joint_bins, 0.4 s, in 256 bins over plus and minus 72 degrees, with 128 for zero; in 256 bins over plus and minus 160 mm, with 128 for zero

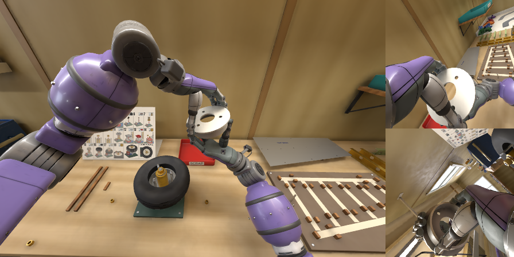R joints 39 13 -14 97 141 -56 84, 480 -40 1183, -1 25 97, 26 93 -24, 96, tips 14 -10 124, 21 102 126, 4 100 126, -13 97 122. L joints 97 25 -44 112 71 -85 31, 468 -36 1204, 3 -26 -97, -69 70 -21, 96, tips 16 18 120, 21 -113 120, 4 -108 124, -13 -107 121. Torso joints 465. Base. Head 1 33. Camera 160 2 1373, 84 2 -54, 2 -100 0

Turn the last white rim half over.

128 128 128 128 128 128 128 215 129 127 128 128 128 128 128 128 128 128 128 128 128 128 128 128 128 128 128 255 127 122 128 128 132 128 128 131 128 129 130 128 128 128 128 128 128 128
